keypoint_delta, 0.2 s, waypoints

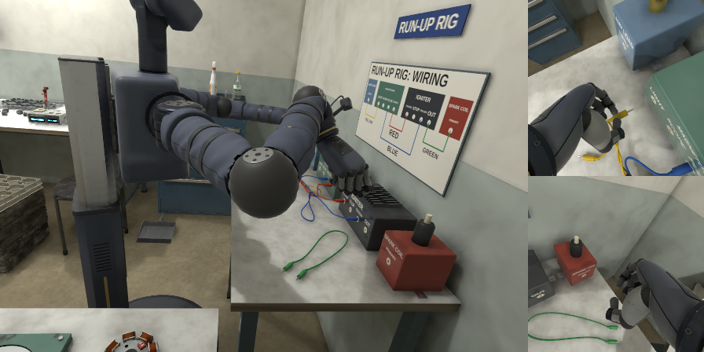R 222 275 615, 20 97 15, 61 0 -80, 11, tips 17 28 106, 17 66 107, 6 43 74, -10 40 66, -21 39 59. L 216 439 1220, 34 86 -37, 9 -42 -90, 1, tips 18 -35 106, 19 -56 108, 6 -45 63, -10 -43 56, -22 -41 51. Base. Camera 494, 4 38 92, 99 -11 0

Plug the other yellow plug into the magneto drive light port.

R500500500497500504502500497t500500500i500500500m500500500r500500500l500500500 L514509502501501504502497496t500495498i501506497m500500500r500500500l501501501 B500500500
